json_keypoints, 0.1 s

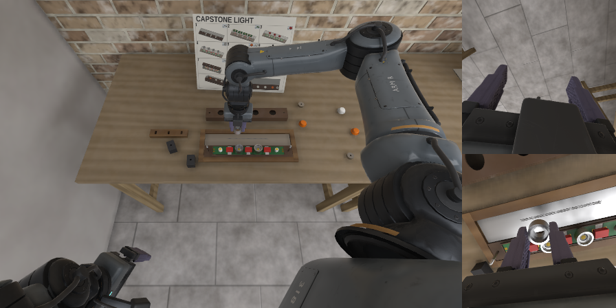R 451 -413 930, 3 -6 -100, -82 -57 1, 32. L 340 121 1077, 0 0 -100, 20 -98 0, 94. Base. Head -52 63. Camera 199 -50 1568, 28 -36 -89, -79 -62 0
{"right": {"points": [447.6, -405.9, 1049.7, 472.2, -397.9, 929.7, 429.6, -427.5, 930.2]}, "left": {"points": [340.4, 120.7, 1196.8, 351.3, 64.7, 1076.8, 328.9, 176.5, 1076.8]}, "base": [0.0, 0.0, 0.000], "head": [-0.906, 1.100]}

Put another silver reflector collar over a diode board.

{"right": {"points": [457.0, -355.4, 1047.0, 469.2, -355.5, 927.1, 452.5, -367.8, 927.3]}, "left": {"points": [340.3, 120.8, 1197.0, 351.2, 64.7, 1077.1, 328.9, 176.5, 1076.9]}, "base": [0.2, 0.1, 0.000], "head": [-0.904, 1.100]}
